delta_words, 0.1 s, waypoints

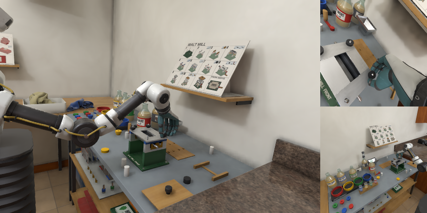R 45 322 879, 0 100 0, 51 0 86, 25, tips 15 27 124, 21 67 125, 4 67 125, -13 67 122, -28 69 109. Base. Camera 471, 2 22 98, 100 -8 0

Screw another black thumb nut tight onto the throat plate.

R up 1 cw 3 close 5t500502500i500497500m500496500r500496500l500496500 B500500500
